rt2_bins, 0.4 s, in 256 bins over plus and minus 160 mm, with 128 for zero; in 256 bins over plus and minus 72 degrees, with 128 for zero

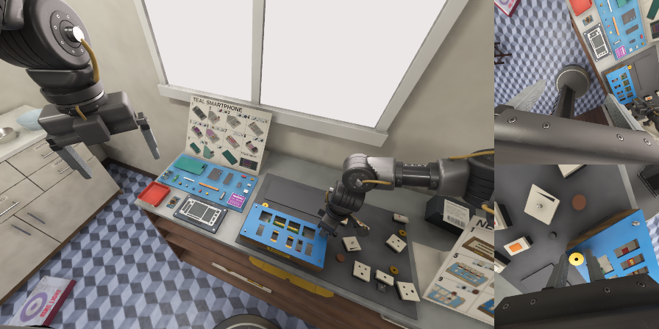R 458 -251 875, 0 0 -100, -78 62 0, 31. L 380 259 1267, 0 0 -100, 48 -88 0, 110. Base. Camera 130 5 1536, 69 4 -72, 6 -100 0

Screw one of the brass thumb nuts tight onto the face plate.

0 128 128 128 128 128 220 184 128 128 128 128 128 128 0 128 128 128
